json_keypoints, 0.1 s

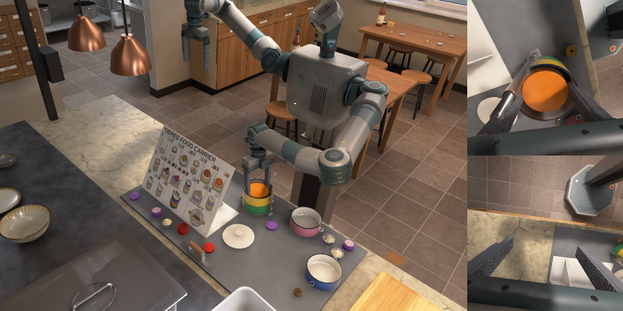R 335 -501 459, 0 0 -100, 0 100 0, 128. L 472 28 108, 3 12 -99, -98 20 0, 91. Base. Camera 1393 709 1102, -60 -54 -59, -69 72 4
{"right": {"points": [335.8, -501.5, 578.9, 335.5, -575.2, 458.8, 335.5, -427.2, 459.1]}, "left": {"points": [468.4, 13.8, 227.0, 417.5, 38.6, 107.6, 526.0, 16.9, 108.1]}, "base": [0.0, 0.0, 0.000]}

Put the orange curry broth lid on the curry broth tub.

{"right": {"points": [335.4, -501.3, 579.0, 335.2, -575.1, 458.9, 335.3, -427.1, 459.1]}, "left": {"points": [467.9, 13.9, 223.4, 409.5, 40.3, 104.1, 532.7, 15.7, 104.5]}, "base": [0.0, -0.2, 0.000]}
